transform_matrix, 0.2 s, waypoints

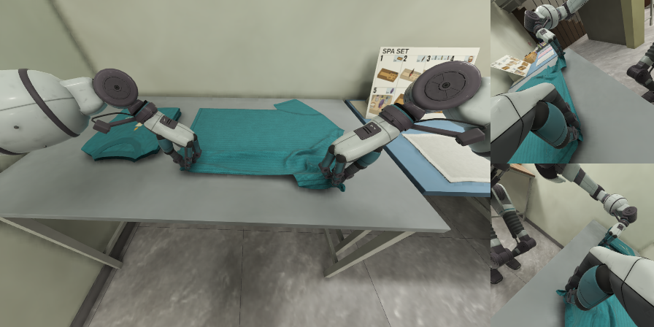R 553 -236 875, -1 0 -100, -14 99 0, 0, tips 21 45 154, 30 63 155, 7 63 154. L 627 210 841, 0 0 -100, 0 100 0, 0, tips 20 -45 153, 30 -63 155, 7 -62 154. Base. Head 2 46. Camera 261 3 1223, 70 3 -72, 4 -100 0
right matrix: -0.990 -0.140 -0.007 0.553 -0.140 0.990 0.000 -0.236 0.007 0.001 -1.000 0.875; gripper: 0.000; thumb: 0.021 0.045 0.154; index: 0.030 0.063 0.155; middle: 0.007 0.063 0.154
left matrix: -1.000 0.002 0.000 0.627 0.002 1.000 0.004 0.210 0.000 0.004 -1.000 0.841; gripper: 0.000; thumb: 0.020 -0.045 0.153; index: 0.030 -0.063 0.155; middle: 0.007 -0.062 0.154
base: 0.000 0.000 0.000
head: 0.039 0.800

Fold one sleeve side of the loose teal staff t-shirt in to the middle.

right matrix: -0.990 -0.137 -0.017 0.521 -0.137 0.991 0.005 -0.242 0.016 0.007 -1.000 0.858; thumb: 0.026 0.082 0.138; index: 0.028 0.038 0.143; middle: 0.007 0.052 0.148
left matrix: -1.000 0.002 0.000 0.610 0.002 1.000 0.004 0.211 0.000 0.004 -1.000 0.837; thumb: 0.025 -0.080 0.138; index: 0.029 -0.038 0.143; middle: 0.006 -0.053 0.148
base: 0.000 0.000 -0.001
head: 0.053 0.798
